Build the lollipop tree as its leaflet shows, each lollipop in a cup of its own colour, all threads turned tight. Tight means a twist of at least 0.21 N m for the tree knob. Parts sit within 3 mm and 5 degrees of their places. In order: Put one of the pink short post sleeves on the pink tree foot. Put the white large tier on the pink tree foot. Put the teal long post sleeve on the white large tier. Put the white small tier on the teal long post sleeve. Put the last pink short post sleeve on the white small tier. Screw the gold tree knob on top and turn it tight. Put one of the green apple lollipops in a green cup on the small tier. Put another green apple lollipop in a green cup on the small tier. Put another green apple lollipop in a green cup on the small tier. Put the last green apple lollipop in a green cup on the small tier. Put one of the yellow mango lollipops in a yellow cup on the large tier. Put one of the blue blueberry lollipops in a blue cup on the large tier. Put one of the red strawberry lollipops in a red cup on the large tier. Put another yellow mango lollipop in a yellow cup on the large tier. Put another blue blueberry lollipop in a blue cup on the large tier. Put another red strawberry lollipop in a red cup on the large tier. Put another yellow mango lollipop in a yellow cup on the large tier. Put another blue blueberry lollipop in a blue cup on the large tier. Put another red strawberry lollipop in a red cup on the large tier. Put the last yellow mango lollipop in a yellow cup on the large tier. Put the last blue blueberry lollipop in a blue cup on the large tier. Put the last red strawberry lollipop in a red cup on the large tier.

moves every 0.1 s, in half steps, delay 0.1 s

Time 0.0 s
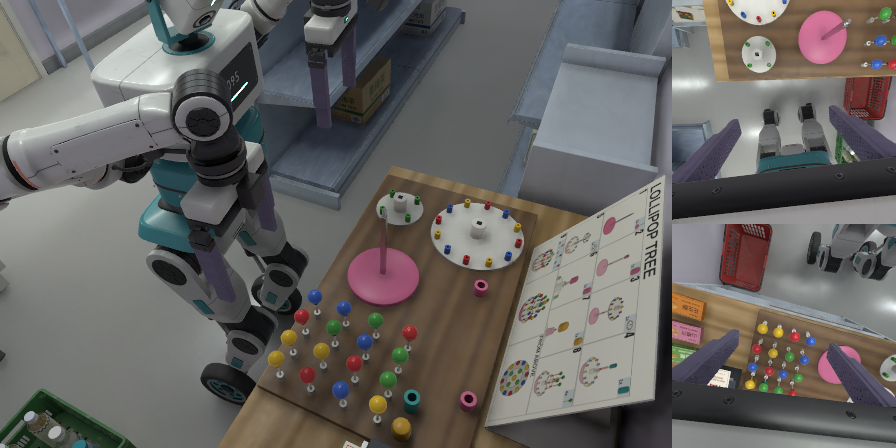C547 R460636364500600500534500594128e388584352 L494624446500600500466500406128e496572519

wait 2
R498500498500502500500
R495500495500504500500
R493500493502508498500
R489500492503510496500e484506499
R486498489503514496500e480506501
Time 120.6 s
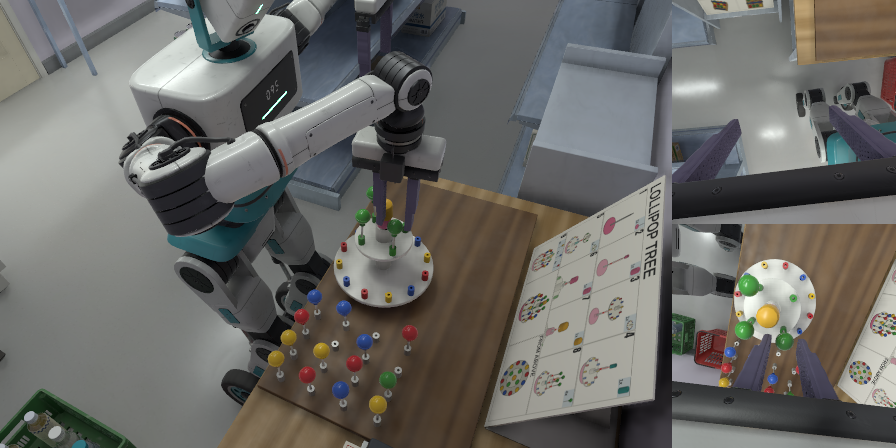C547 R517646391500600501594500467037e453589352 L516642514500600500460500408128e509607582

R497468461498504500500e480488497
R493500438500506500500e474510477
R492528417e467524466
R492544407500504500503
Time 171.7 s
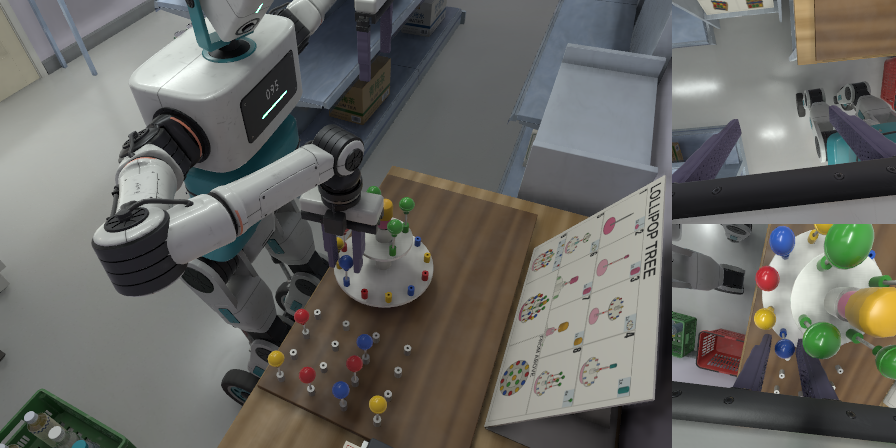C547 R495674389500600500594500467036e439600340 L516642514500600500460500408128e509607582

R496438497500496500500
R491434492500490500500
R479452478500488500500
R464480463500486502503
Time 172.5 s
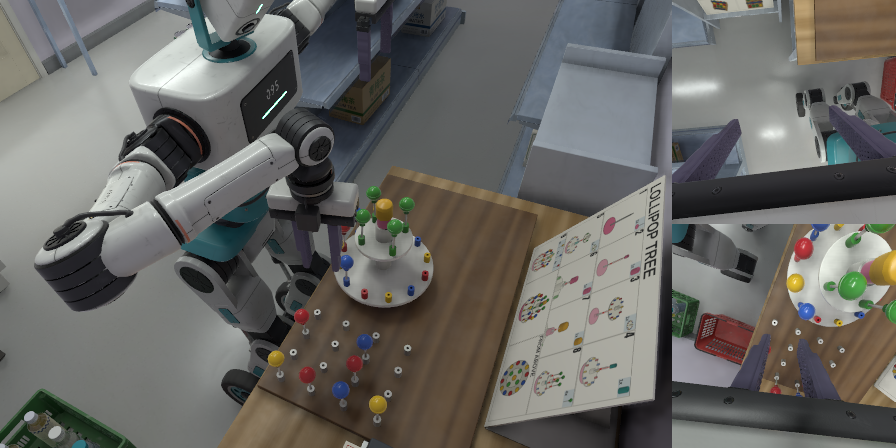C547 R484661378501600500598499481039e421603336 L516642514500600500460500408128e509607582

R462550461500486502500
R479562480498488502500
R493552493498492502500
R498536498
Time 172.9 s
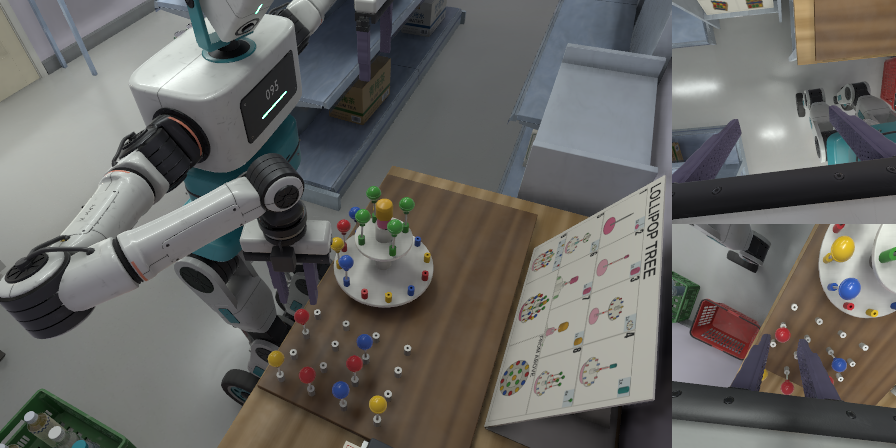C547 R475672369500600500600500491039e408612334 L516642514500600500460500408128e509607582

R500518500
R500506500
hold
hold
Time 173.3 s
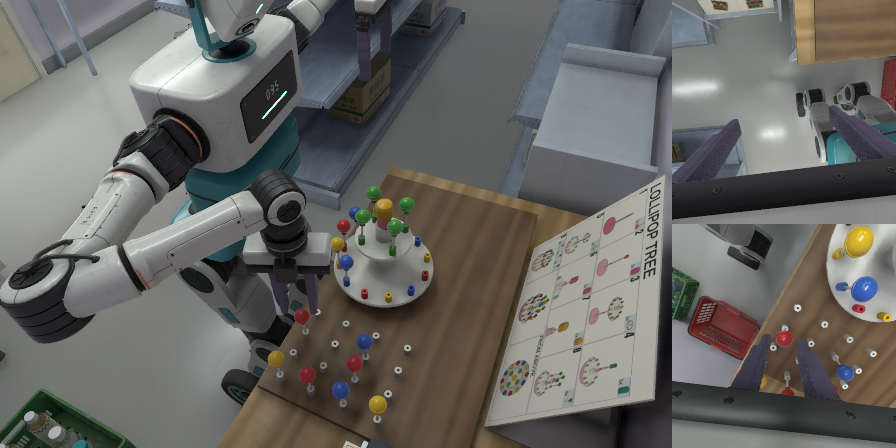C547 R474677369500600500600500493039e408614334 L516642514500600500460500408128e509607582

R502512500
R502526500
R500532500
R500534500
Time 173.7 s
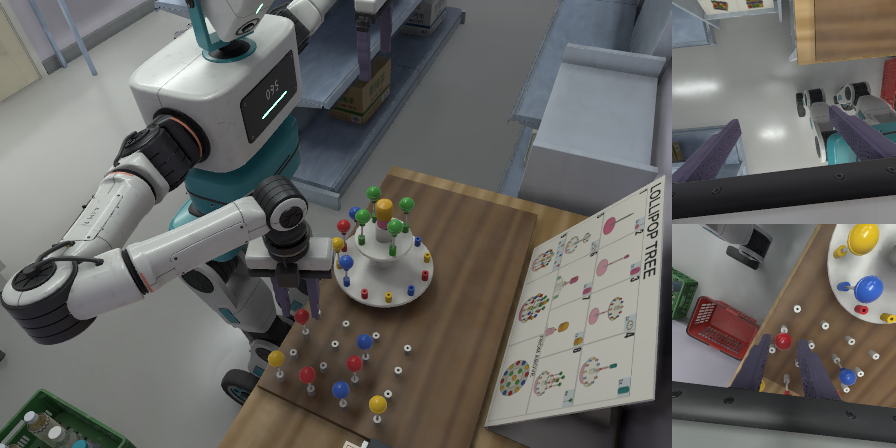C547 R475680369500600500600500493039e409614333 L516642514500600500460500408128e509607582

R500528500
R500518500
R500510500
hold
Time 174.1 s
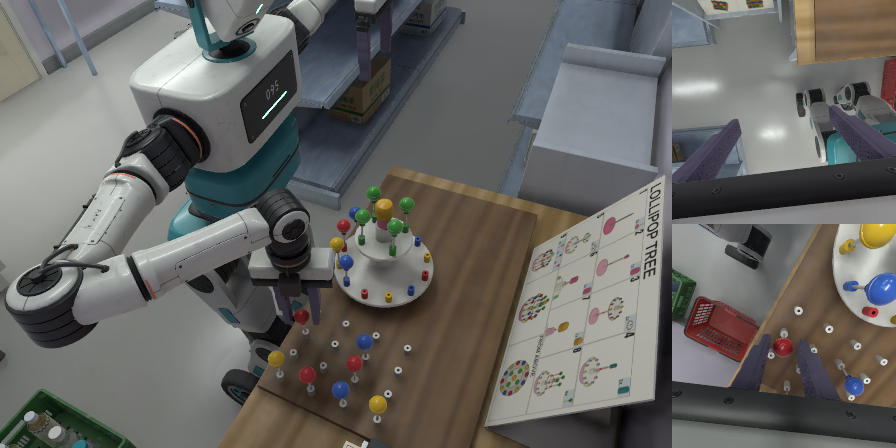C547 R475686369500600500600500493039e409616333 L516642514500600500460500408128e509607582

hold
R500500500500500500482
hold
hold
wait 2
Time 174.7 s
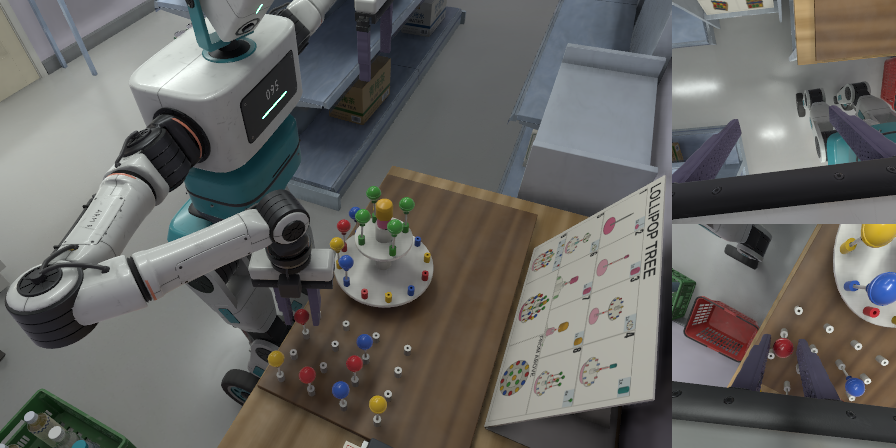C547 R475686368500600500600500493028e409616333 L516642514500600500460500408128e509607582

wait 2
R500498500500500500494
hold
R500500500
hold
R500498500
R500482500
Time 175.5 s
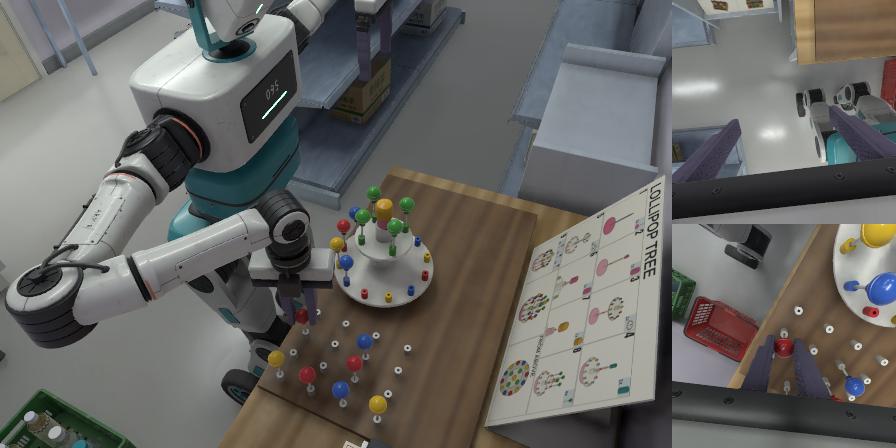C547 R475686368500600500600500493026e409616333 L516642514500600500460500408128e509607582

R500462500
R500448500500496500500
R504440499500494500500e502478502
R523440494500492500500
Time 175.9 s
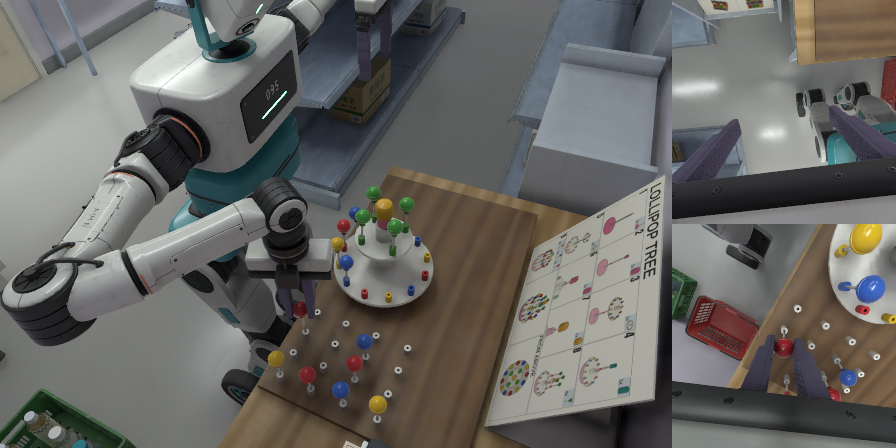C547 R475680368500600499600500493026e408615334 L516642514500600500460500408128e509607582

R544444491500488500500
R566458491502486500500
R582470498500486500500
R581476522500486500500
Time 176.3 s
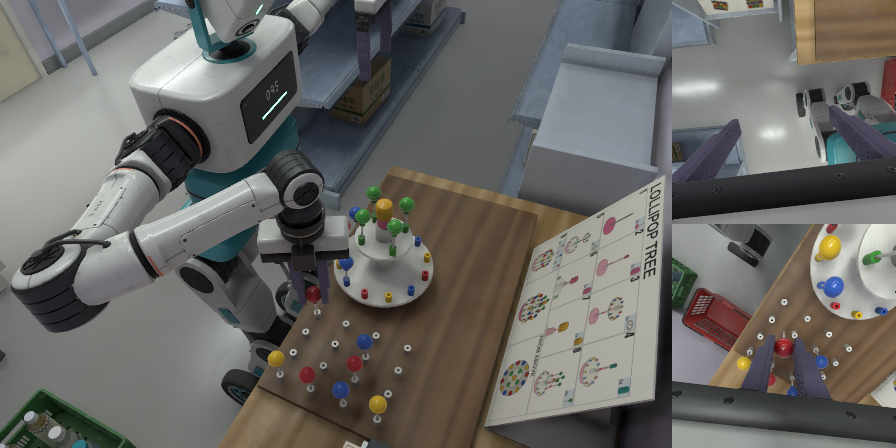C547 R484667367500600500600500502026e417608334 L516642514500600500460500408128e509607582

R571476547500486498500e577462522
R555480560499486496500
R538488561500488498500
R525506545502490498500
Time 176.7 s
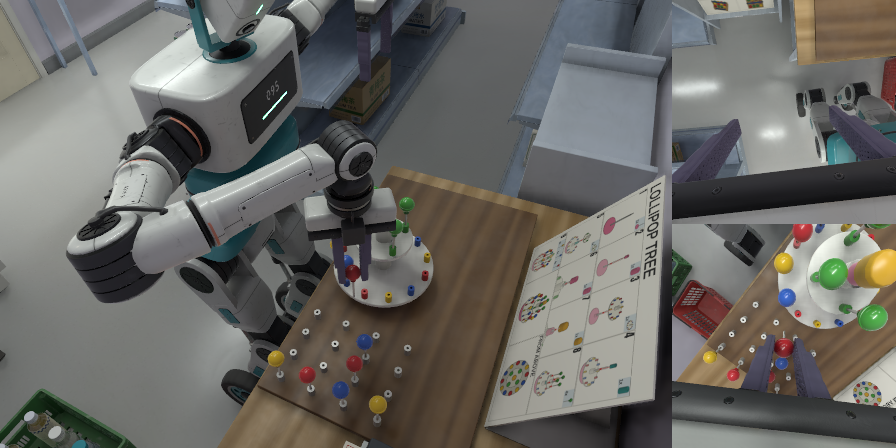C547 R498662374500600500599500512026e434600339 L516642514500600500460500408128e509607582

R514524525500492498500
R504532511
R502530502500498500500
R500518500
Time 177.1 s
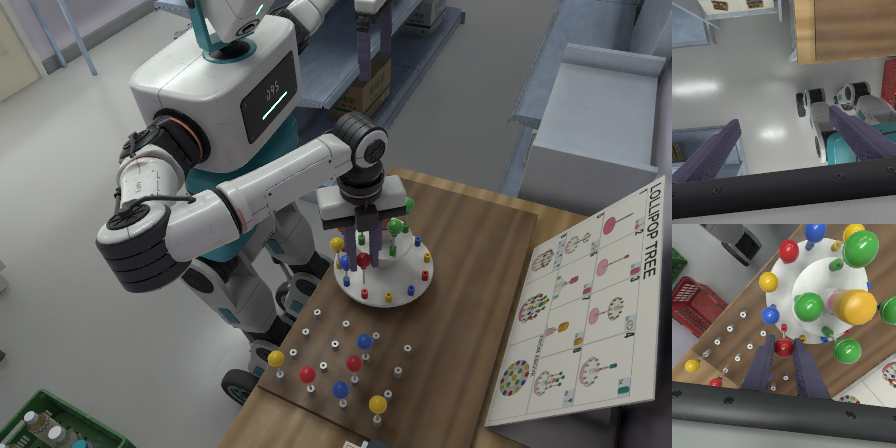C547 R503665382501600500598499519026e440600340 L516642514500600500460500408128e509607582

hold
R500500500
hold
hold
R500504498
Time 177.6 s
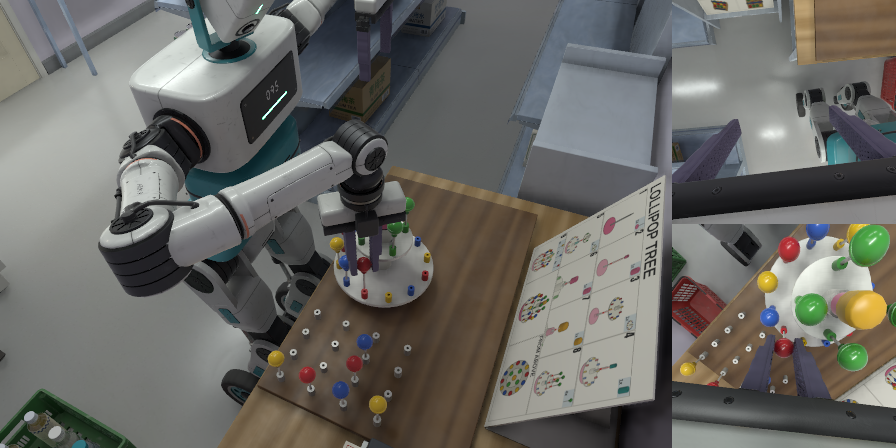C547 R503668382501600500598499519026e441601340 L516642514500600500460500408128e509607582

R500506498
R500504498
R500504498
R500510500
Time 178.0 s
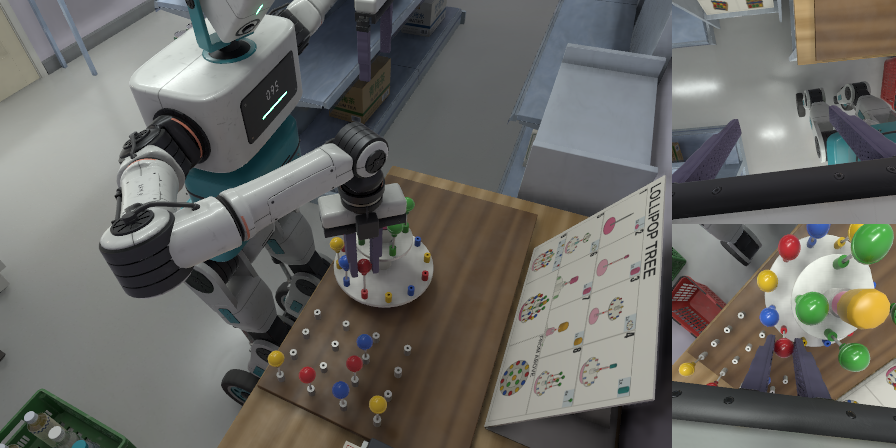C547 R503668382500600500598500519026e441602340 L516642514500600500460500408128e509607582

R500516502
R500522500
R500526500
R500516500
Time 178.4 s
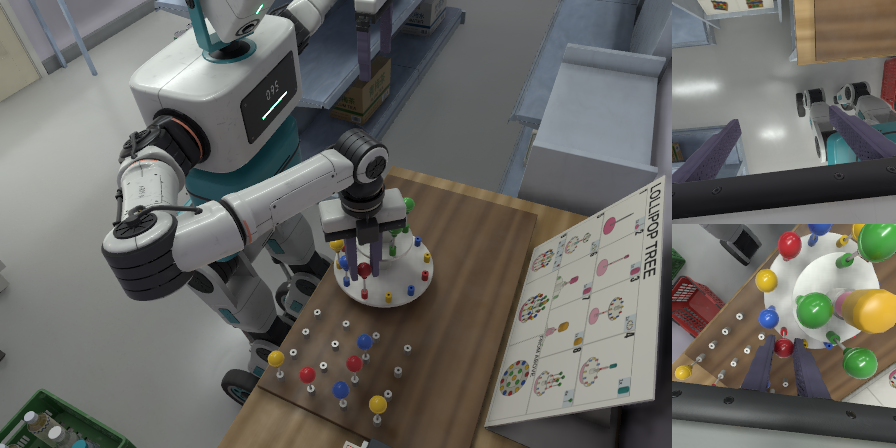C547 R503672382500600500598500519026e441603340 L516642514500600500460500408128e509607582

hold
R500500500
hold
R500500500500500500510
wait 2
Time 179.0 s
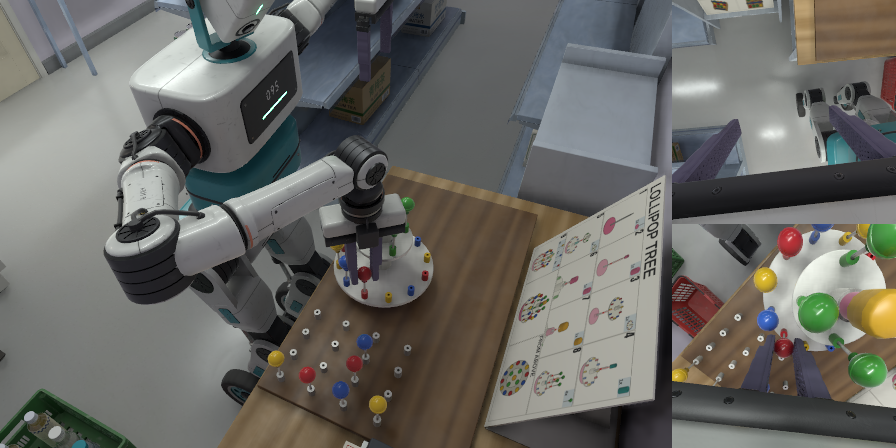C547 R503674382501600500598499519026e441604339 L516642514500600500460500408128e509607582

hold
hold
hold
R500496500
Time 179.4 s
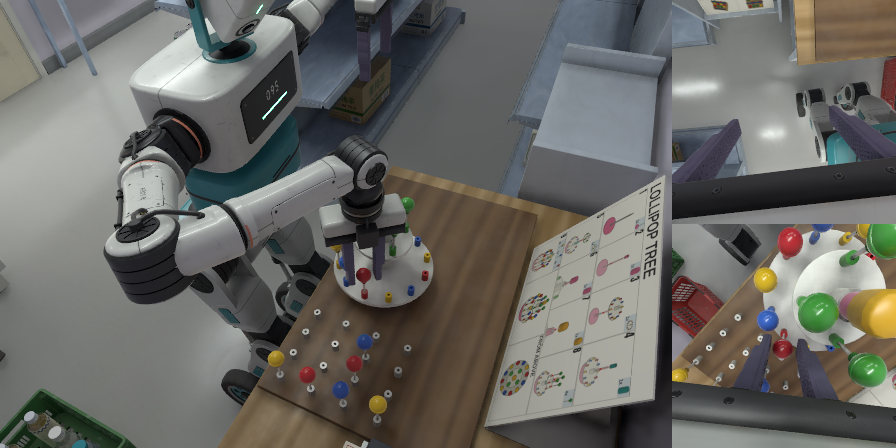C547 R503674382501600500598499519036e441604339 L516642514500600500460500408128e509607582

R500474500e497484504
R498450498e493474505
R493434495500508500500
R484434487500516500500
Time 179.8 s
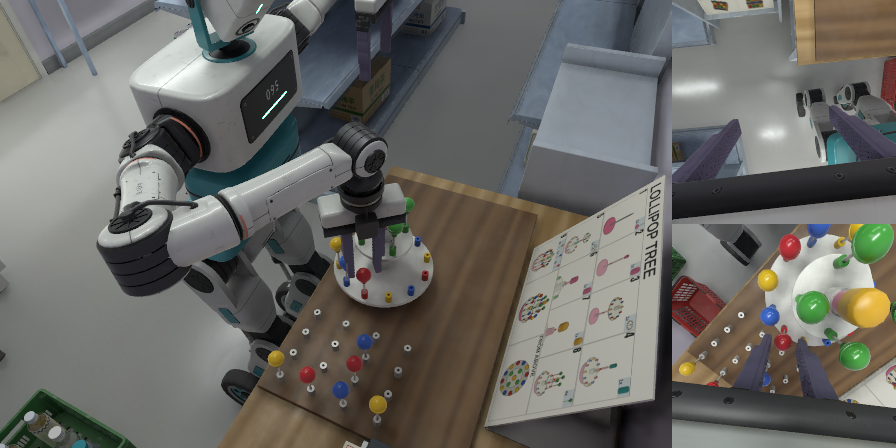C547 R503666382501600500598499519036e440601340 L516642514500600500460500408128e509607582

R461456465500520500500
R439484445502524500503
R426504434502524502500
R421514429500522502500
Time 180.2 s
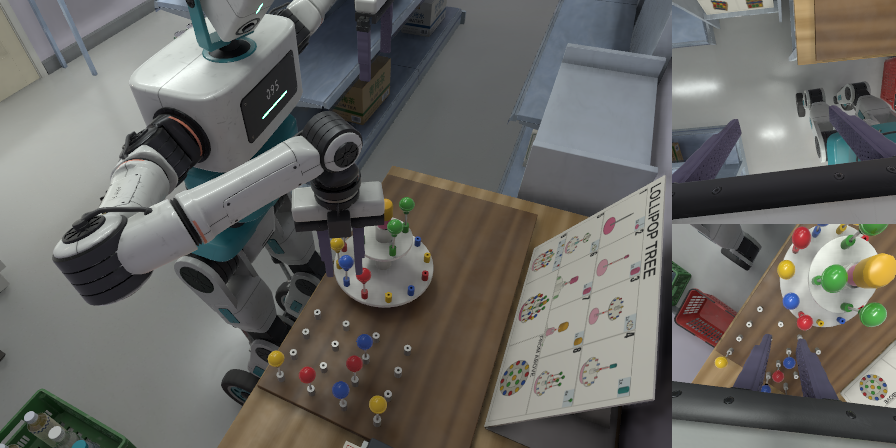C547 R493658373501600501600499502036e429601337 L516642514500600500460500408128e509607582

R421518429500522502500
R419518429500522502500
R421522429498522502500
R428528437498524502500
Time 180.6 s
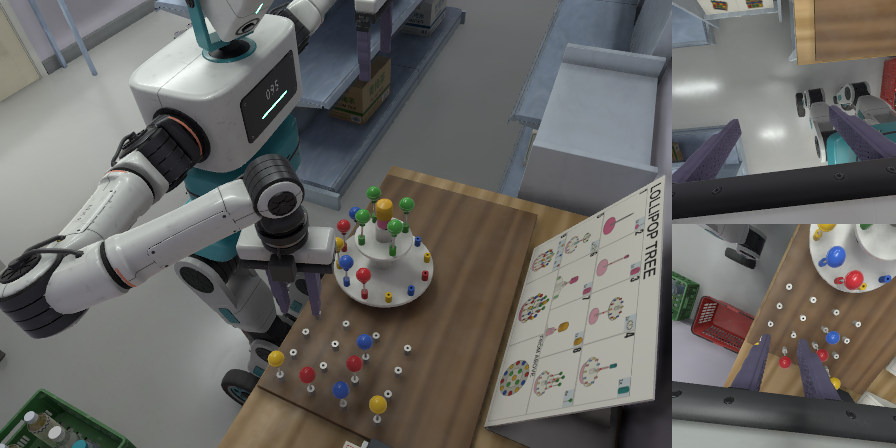C547 R475662357501600501599499485039e407611334 L516642514500600500460500408128e509607582

R447544454500522502500
R469558470500518502500
R486554485500512502500
R496542497500506502500
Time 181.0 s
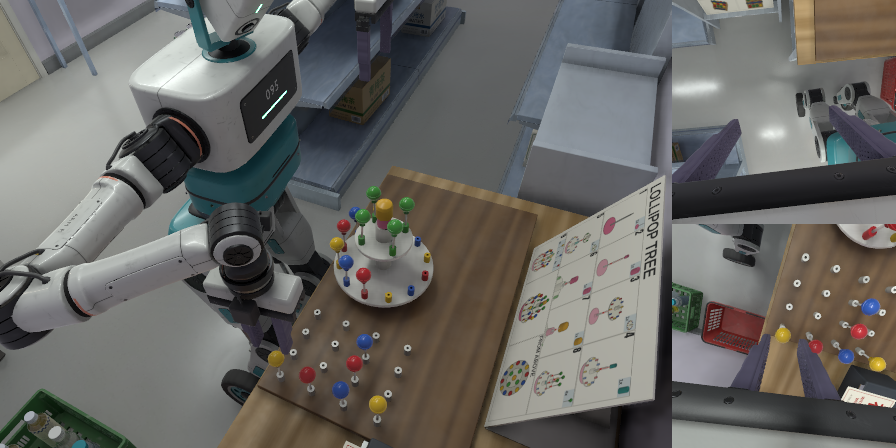C547 R465673348501600501595500470039e392621336 L516642514500600500460500408128e509607582

R500522500
R500508500
hold
hold
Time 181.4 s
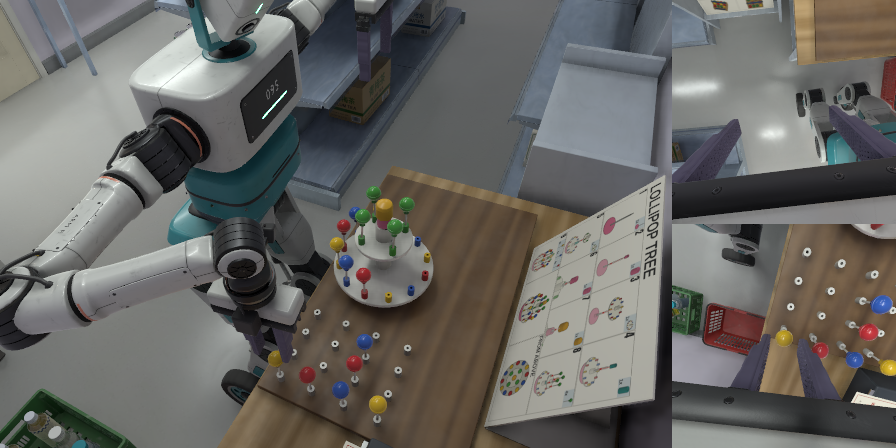C547 R465677348500600501595500468039e391622337 L516642514500600500460500408128e509607582

R502510502
R502524502
R502532500
R500532500
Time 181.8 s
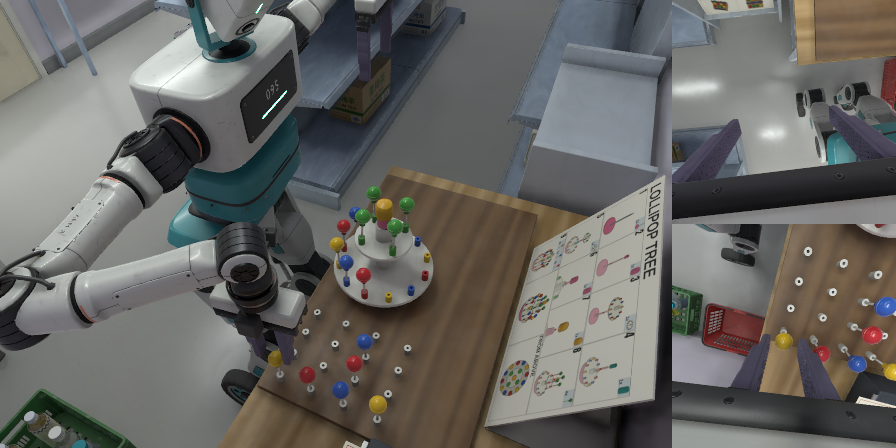C547 R465681348500600501595500468039e391623337 L516642514500600500460500408128e509607582

R500526502
R500518500
R500508500
R500502500
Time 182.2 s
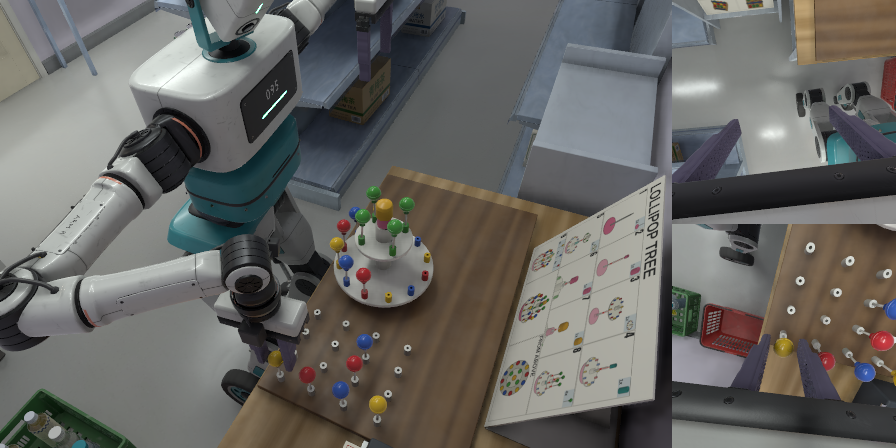C547 R465686348500600501595500468039e391623337 L516642514500600500460500408128e509607582

hold
R500500500500502500482
hold
hold
hold
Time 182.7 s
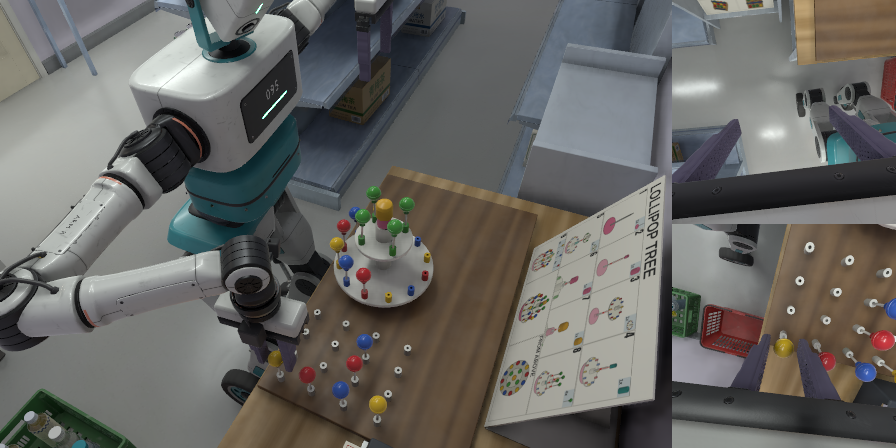C547 R465686348500600501595500468039e391624337 L516642514500600500460500408128e509607582

hold
hold
R500500500500500500494
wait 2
R500480500
R500458500
R502444500500504500500
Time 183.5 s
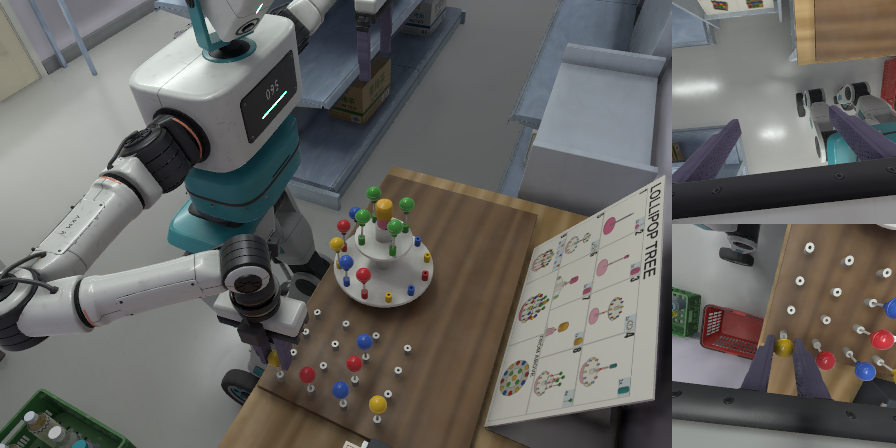C547 R465684348500600501595500468026e391623337 L516642514500600500460500408128e509607582

R508436501500510500500
R530438503500516500500
R555446510500520500500e561454488
R578460516500522500500
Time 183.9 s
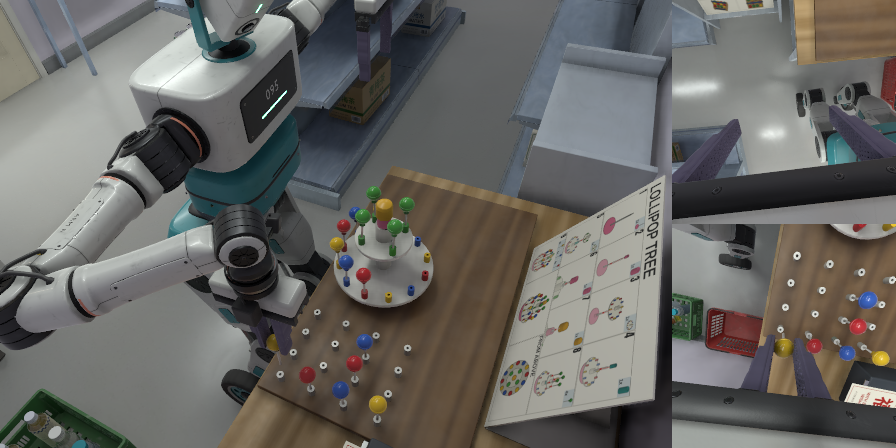C547 R466672348501600501593499462026e395620336 L516642514500600500460500408128e509607582

R592470522498524500500
R592478532500524500500
R590478540500524498500
R585478549500524498500e586456517
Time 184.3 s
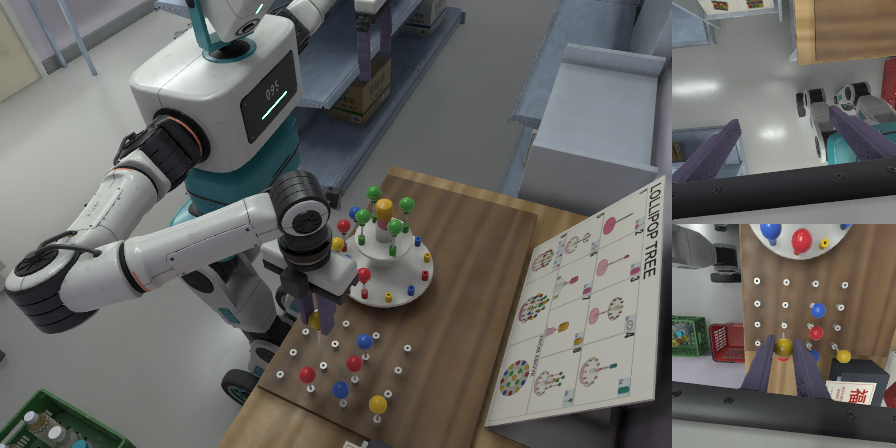C547 R487663354499600500583501445026e415608334 L516642514500600500460500408128e509607582

R579476558500524498500e585454525
R572476567500524498500
R565480572500522498500
R554490566500520498500
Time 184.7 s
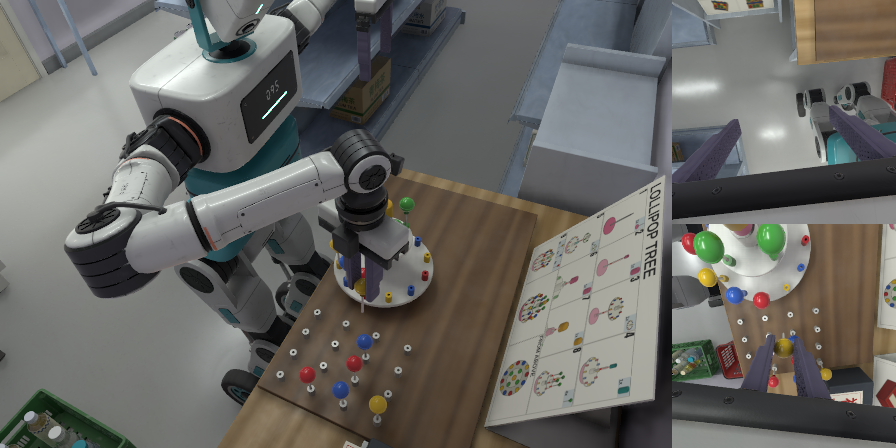C547 R504658366500600500571501430026e435598339 L516642514500600500460500408128e509607582

R541502556500520498500
R526526539500520498500
R516546523500516498500
R507548509502510500500
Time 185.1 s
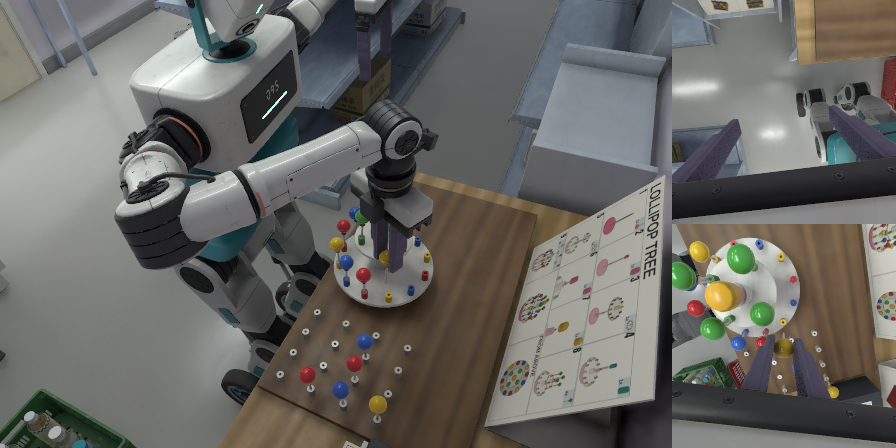C547 R514659379500600500559500420026e447595345 L516642514500600500460500408128e509607582

R502538502
R500522500
Re496496499
hold
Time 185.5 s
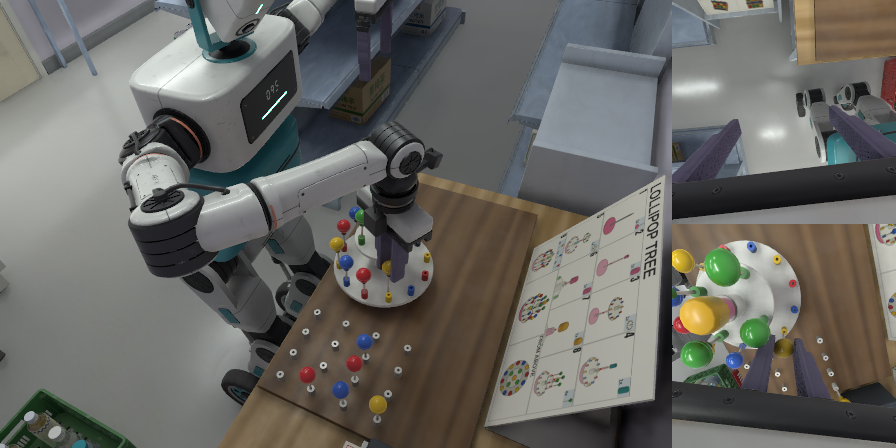C547 R515668380500600501556501417026e449599344 L516642514500600500460500408128e509607582

R500498500
hold
R502502500500500498500
R506504503501500496500
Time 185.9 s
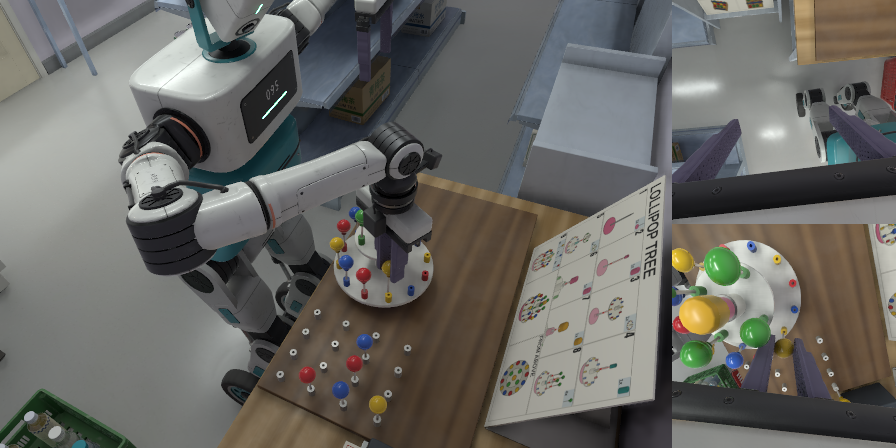C547 R515667380500600501556500417026e448598344 L516642514500600500460500408128e509607582

hold
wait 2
R498502500
R498504498
hold
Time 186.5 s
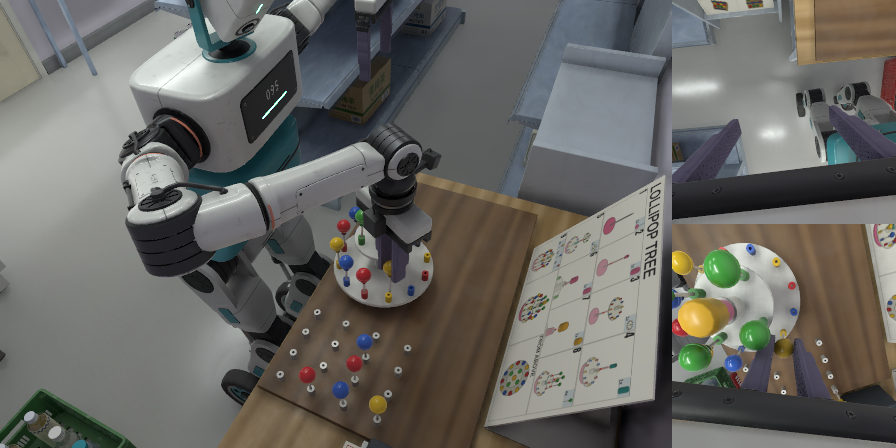C547 R515668380502600501556500417026e448598344 L516642514500600500460500408128e509607582

R500502500
R500508500
R498518500
R498524500
